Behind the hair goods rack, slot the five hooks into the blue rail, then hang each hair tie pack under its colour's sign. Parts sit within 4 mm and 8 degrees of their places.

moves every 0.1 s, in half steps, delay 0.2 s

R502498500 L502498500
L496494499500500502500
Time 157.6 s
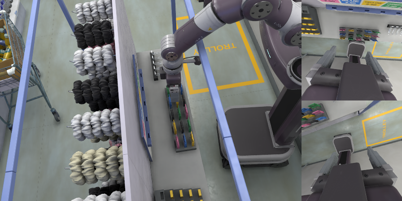C559 R539725491500600500499500600094e573606487 L498717387501600500499500600094e553618388

L484486499499500504500
L467474500501500508500
L453464499500500512500
L445454500501500516500
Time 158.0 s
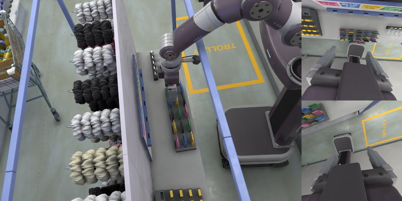C559 R539724491500600500499500600094e573606487 L493714387497600500499500600094e553618388

L445448500501500518500
L449444501499500518500
L453438499498500520500
L460432499500500520500
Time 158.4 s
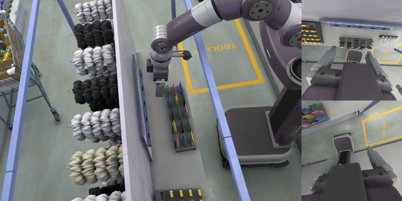C559 R539724491500600500499500600094e573606487 L481703387485599499499500600094e553618388

L466430496501500518500
L474426495501500518500
L481424494501498518500
L487422494499498518500
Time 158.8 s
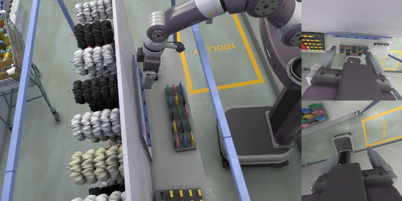C559 R539724491500600500499500600094e573606487 L473688387471596500499500600094e556614387

L493422493499498518500
L499422492499498518500
L505424487499498516500
L508424481501496516500
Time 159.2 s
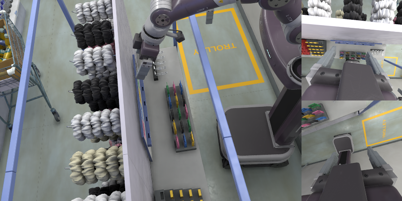C559 R539724491500600500499500600094e573606487 L471671385458591498497501600094e563609387

L512424478501496516500
L521422473499494518500
L529424465499492518500
L539428454497490514500
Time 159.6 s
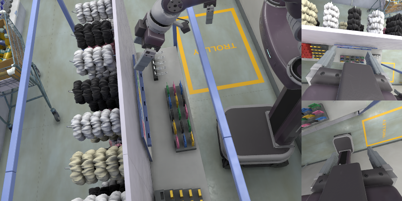C559 R539725491500600500499500600094e573606487 L473654380446584497494500600094e573603386

L551434446498488512500
L562444438498484512500
L572454432498482510500
L578464429499480504500
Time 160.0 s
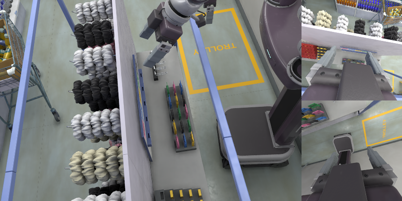C559 R539724491500600500499500600094e573606487 L484640369438578490485500599094e588597384

L584474430500480502500
L586484432498478500500
L589492435499478496500
L593502438501476494500
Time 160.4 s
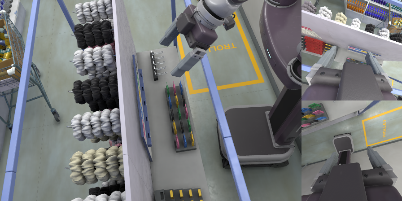C559 R539724491500600500499500600094e573606487 L501634354438576481470500595094e603593385

L596510441501474494500
L598518445503474492500
L599526451504474491500
L601536462504474489500
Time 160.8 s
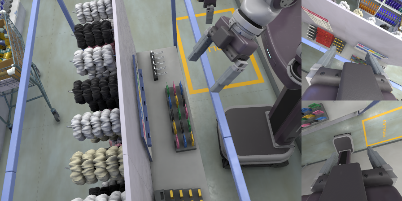C559 R539724491500600500499500600094e572606487 L522636341445578471453499589094e615593389

L601544472507476485500
L597556481512478482500
L591568490513478482500
L578574496513480482500
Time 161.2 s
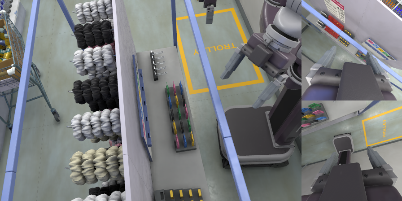C559 R539724491500600500499500600094e573606487 L543646334457584467439500579094e622594395

L563572499513484484500
L545560500510488488500
L531542500508492489500
L518524499
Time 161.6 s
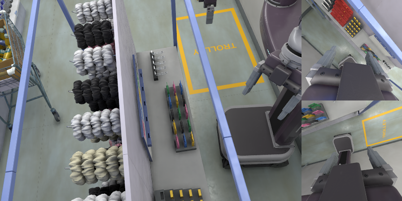C559 R539724491500600500499500600094e573606487 L557661334470591471429499571094e622594398

hold
L502502500
hold
hold
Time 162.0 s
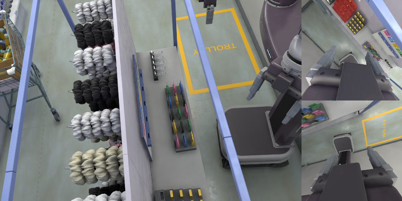C559 R539724491500600500499500600094e573606487 L559664334473592472428500570094e621594397

R502502500 L502502500
R502510500e500510500 L502508500e500510500
R500520500e502522500 L502518500e500522500
R500530500e502532498 L500530500e500534500
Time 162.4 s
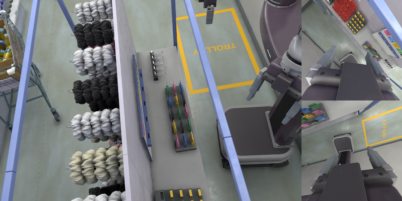C559 R539726491500600500499500600094e572607487 L559665334473592472428500570094e621595397

R502538500e500538500 L500540500e500540500
R502546500e496544501 L500546500e498542498
R500552500e492548501 L502550500e498540498
R500546500e494544501 L502546500e498538498
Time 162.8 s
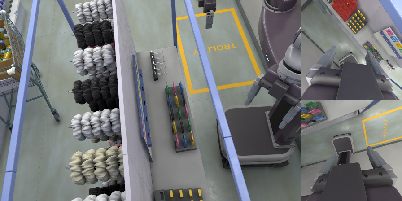C559 R539734491500600500499500600094e572616487 L559674334473592472428500570094e621603397

R502536500e502536500 L502536500e500538500
R502534500e502536500 L502534500e500538500
R502534500e502536500 L502534500e500538500
R500534500e502536498 L502534500e500538500
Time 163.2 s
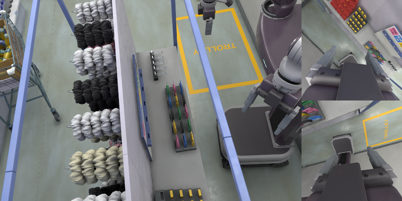C559 R539744491500600500499500600094e571625487 L559683334473592472428500570094e621612397

R500538500e500538500 L502538500e500538500
R500538500e500538500 L502538500e500538500
R500534500e502536500 L500536502e500538500
R502534500e502536498 L500534500e500538500
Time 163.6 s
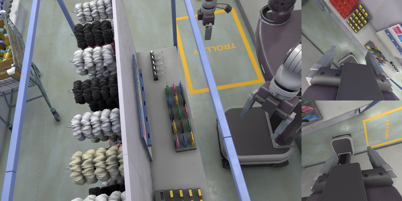C559 R539752491500600500499500600094e571633487 L559692334473592472428500570094e621620397

R502538500e500538500 L502536500e500538500
R502536500e500536500 L502536500e500538500
R502534500e500536500 L502536500e500538500
R500536500e500538500 L502536500e500538500
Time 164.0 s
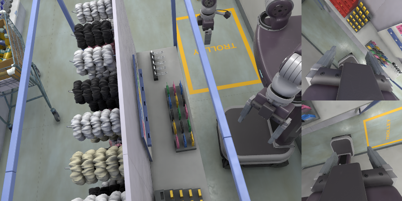C559 R539761491500600500499500600094e571642487 L559700334473592472428500570094e621629397

R500538500e500540500 L502538500e500538500
R502538500e500538500 L502538500e500538500
R502534500e502536500 L500534500e500538500
R500536500e500538500 L500536500e500538500
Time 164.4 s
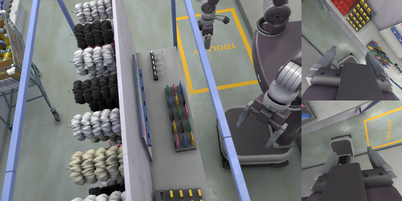C559 R539769491500600500499500600094e571650487 L559709334473592472428500570094e621637397

R500534500e502536498 L502534500e500538500
R502528500e508532499 L502526500e502538502
R502516500e511522498 L502516500e502530502
hold
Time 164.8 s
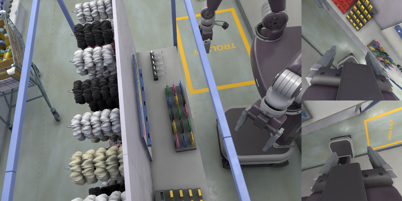C559 R539777491500600500499500600094e572658487 L559716334473592472428500570094e621646397

hold
hold
R500502500
hold
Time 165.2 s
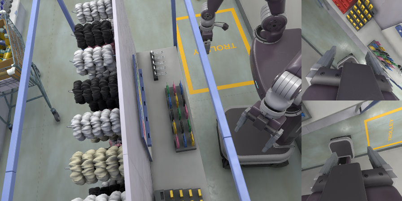C559 R539777491500600500499500600094e573659487 L559717334473592472428500570094e621647397

B500501501
B503509506
B508523516
L498504491 B512537526
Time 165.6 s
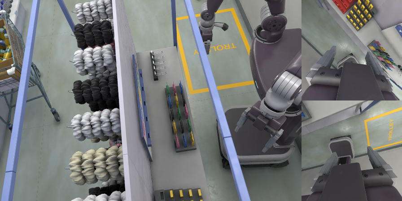C559 R538778490500600500498500600094e572659485 L559716333473592472428500569094e621647396

B514544531
B514543529
B511533523
B506518513
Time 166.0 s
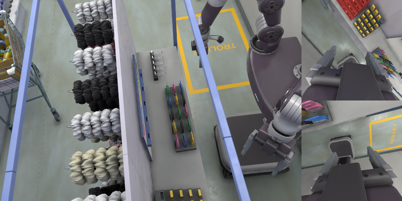C559 R528777463500600501490499599094e562659462 L562718308476592470422500563094e619647378

hold
hold
hold
hold
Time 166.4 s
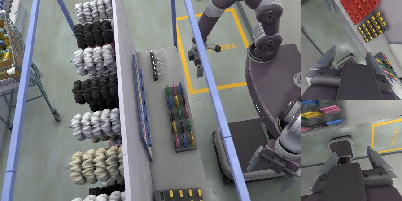C559 R526778458500600500488500599094e560659457 L564716304476592469421500561094e619647374

hold
hold
hold
hold
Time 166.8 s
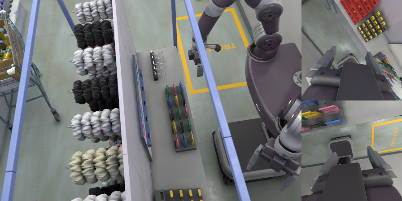C559 R526777457500600500488500599094e560659456 L564717303476592469421500561094e619647373

R497500504500500502500
R482506509501500508500
R460516521503500517500
R435522533505502529500
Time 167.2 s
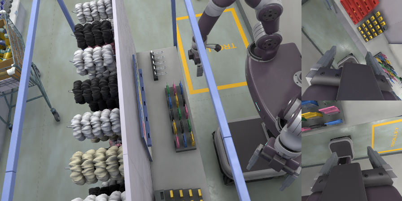C559 R524778458497600500488500599094e560660457 L564717303476592469421500561094e619647373

R415526541505502542500
R400524545503500549500
R394516545500498555500
R397506542497496560500e473546538 Le500500498
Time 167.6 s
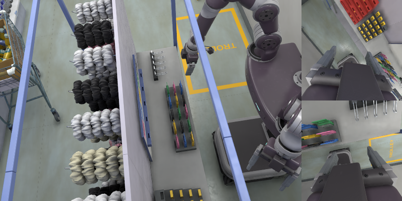C559 R507784466470595503490493599094e552666461 L564717303476592469421500561094e619647373

R407496532493496562500
R423486522489496559500
R443480514486496552500
R460476507487494546500
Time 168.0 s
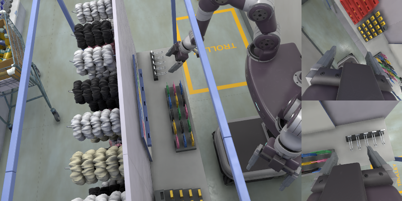C559 R486784474432574498490494599094e546676469 L564717303476592469421500561094e619647373

R473478501487496538500
R486482499489498526500
R494488501495498513500
hold
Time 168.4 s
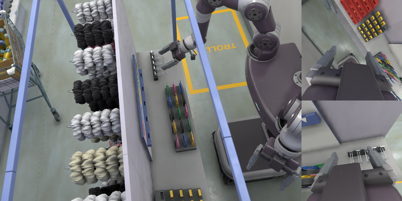C559 R480780475415552490488500599094e544683475 L564717303476592469421500561094e619647373

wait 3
R502498498
hold
hold
R497512495500500502460
R491530492500500502460
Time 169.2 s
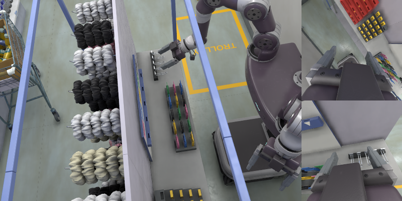C559 R479779475414550489487500599094e544683476 L564717303476592469421500561094e619647373

R482552487500500500460
R479562484500500500467
R484550487
R491532492
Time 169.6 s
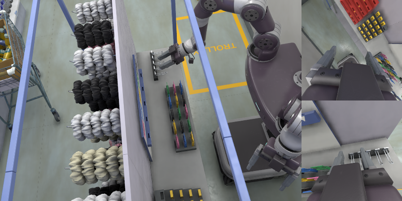C559 R476788472414550489487500599038e537693475 L564717303476592469421500561094e619647373

R497514495
hold
hold
hold
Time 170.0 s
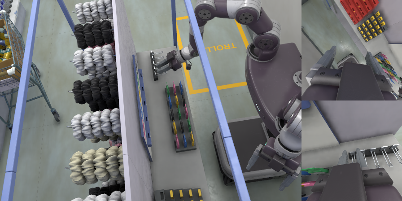C559 R474794471414550489487500599028e535698474 L564717303476592469421500561094e619647373

hold
R494510499
R488522498
R484528497
R484528499
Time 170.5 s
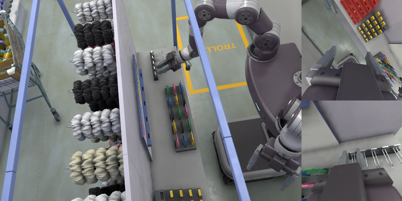C559 R473797471414550489487500599028e534700474 L564717303476592469421500561094e619647373

R488520500
R494510499
R500504498
hold
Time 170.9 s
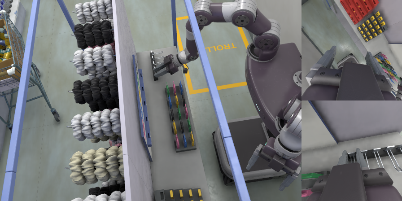C559 R470802470414550489487500599028e532705474 L564717303476592469421500561094e619647373

R500498500
R500498500500500500483
hold
hold
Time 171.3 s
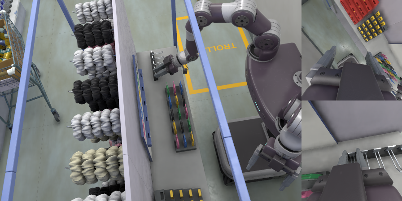C559 R469802470414550489487500599020e532705473 L564717303476592469421500561094e619647373

hold
R502496500
R502484500
R502468500
R502450500
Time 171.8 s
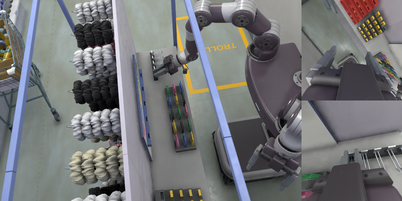C559 R469801470414550489487500599020e532704473 L564717303477592469421500561094e619647373

R503436496
R503418486
R503406474
R503410452
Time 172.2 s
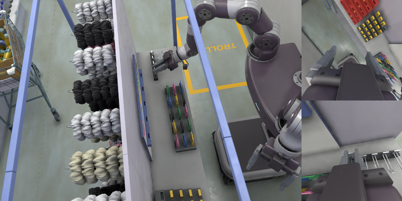C559 R470787469414550489488500599020e537692471 L564717303477592469421500561094e619647373

R505422432
R506438414
R506454403
R504466399
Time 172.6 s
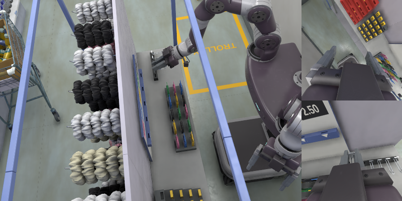C559 R471771455414550489488500599020e545677460 L564717303477592469421500561094e619647373

R505472397
R507474396
R507472398
R507472398
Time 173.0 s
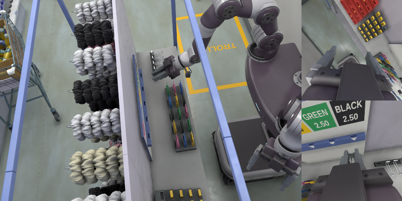C559 R471764432414550490488500599020e550672445 L564717303477592469421500561094e619647373

R507474398
R507474398
R505472397
R507472398
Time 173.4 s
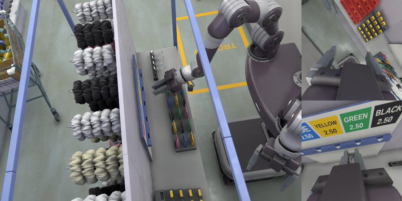C559 R473759409414550490488500599020e554671432 L564717303477592469421500561094e619647373

R506474399
R506474399
R506474399
R503476405
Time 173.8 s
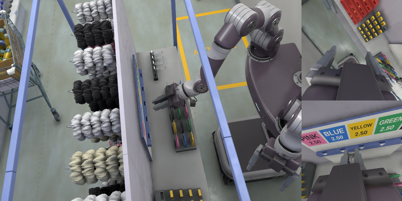C559 R473753386414550490488500599020e558671421 L564717303476592469421500561094e619647373

R496478412
R487488428
R481496448
R481500468
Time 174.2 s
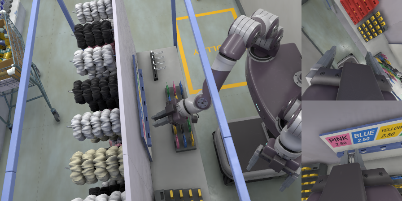C559 R472749367414550490488500599020e558675411 L564717303476592469421500561094e619647373

R486500485
R492498497
R500498502
hold
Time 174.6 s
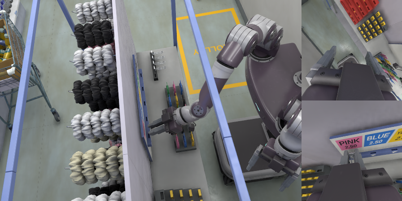C559 R469750361414550489488500599020e556679408 L564717303476592469421500561094e619647373

hold
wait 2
R501498504
R501496506
hold
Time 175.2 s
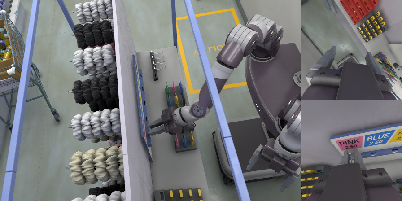C559 R469750361414550489488500599020e556679408 L564717303476592469421500561094e619647373

R501498504
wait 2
R500500502
R498502502
R496504499
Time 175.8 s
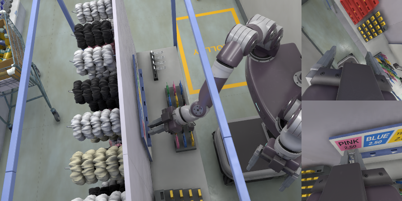C559 R469750362414550489488500599020e556679409 L564717303476592469421500561094e619647373

R494506499
R494506501
R494506501
R496506501
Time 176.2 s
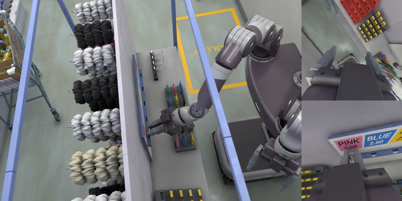C559 R468751361414550489488500599020e555681408 L564717303476592469421500561094e619647373

R498506502
R500508500
R500508502
R502510502
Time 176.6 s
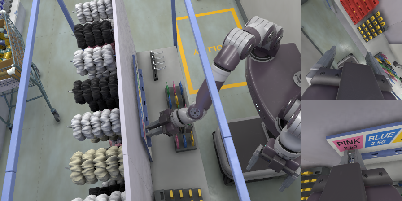C559 R466753361414550489488500599020e554682407 L564717303476592469421500561094e619647373

R502510502
R502510502
R502508502
R502508502
